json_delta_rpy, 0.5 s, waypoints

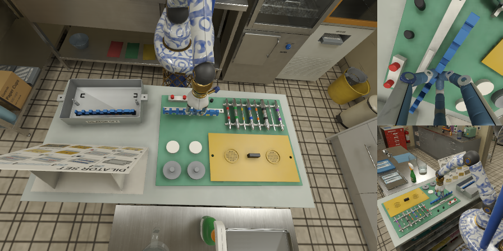R 488 131 63, 1 0 -100, 100 10 1, 3, tips 0 -14 145, 3 4 145, -9 4 144. Base. Camera 871 78 732, -42 4 -91, -8 99 8

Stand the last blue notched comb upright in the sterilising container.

{"arm": {"position": {"x": -1.8, "y": -94.9, "z": 54.1}, "rotation": {"roll": -0.4, "pitch": 1.7, "yaw": 0.9}, "grip": 0.00, "thumb": {"thumb_x": 0.0, "thumb_y": 9.5, "thumb_z": -4.5}, "index": {"index_x": -11.5, "index_y": -9.0, "index_z": -8.5}, "middle": {"middle_x": 10.5, "middle_y": -5.5, "middle_z": -5.5}}}
